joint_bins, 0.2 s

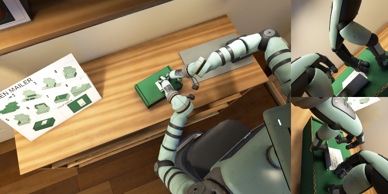R joints 72 50 -78 110 62 -59 66, 481 -57 895, 2 1 -100, 78 62 2, 22, tips 13 22 104, 18 56 106, 4 56 105. L joints 28 9 -41 110 3 -88 72, 495 3 906, 44 -5 -90, -89 10 -45, 28, tips 13 -11 90, 13 -68 92, 6 -36 62. Torso joints 264. Base. Camera 235 289 1826, 27 -18 -94, -62 -78 -3

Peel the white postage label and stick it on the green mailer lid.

128 128 128 128 128 128 128 80 128 128 128 128 128 128 128 128 128 138 130 130 124 155 109 134 89 128 128 128 128 128 128 128 128 128 128 128 128 128
